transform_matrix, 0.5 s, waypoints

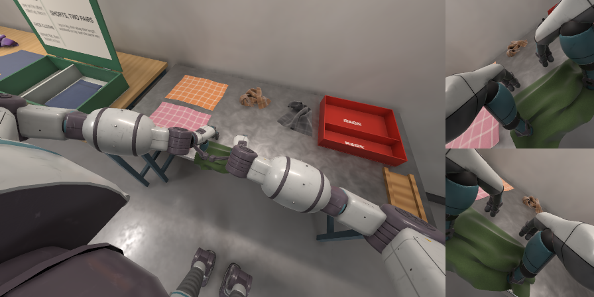R 529 118 27, 13 3 -99, 98 17 13, 101, tips 21 -4 153, 30 118 155, 5 118 155. L 518 262 26, 12 -1 -99, -99 5 -12, 103, tips 22 5 153, 30 -118 155, 6 -118 155. Base. Head 24 57. Camera 154 28 671, 49 22 -84, 41 -91 0
right matrix: -0.175 0.977 0.126 0.529 0.985 0.172 0.031 0.118 0.009 0.129 -0.992 0.027; gripper: 0.101; thumb: 0.021 -0.004 0.153; index: 0.030 0.118 0.155; middle: 0.005 0.118 0.155
left matrix: -0.051 -0.992 0.119 0.518 -0.999 0.050 -0.010 0.262 0.004 -0.120 -0.993 0.026; gripper: 0.103; thumb: 0.022 0.005 0.153; index: 0.030 -0.118 0.155; middle: 0.006 -0.118 0.155
base: 0.000 0.000 0.000
head: 0.421 1.001

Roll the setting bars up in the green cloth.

right matrix: -0.175 0.975 0.136 0.568 0.985 0.172 0.034 0.121 0.009 0.140 -0.990 0.025; gripper: 0.097; thumb: 0.022 -0.001 0.153; middle: 0.006 0.118 0.155
left matrix: -0.050 -0.990 0.131 0.558 -0.999 0.049 -0.011 0.265 0.004 -0.131 -0.991 0.024; gripper: 0.087; thumb: 0.022 0.000 0.154
head: 0.420 1.001
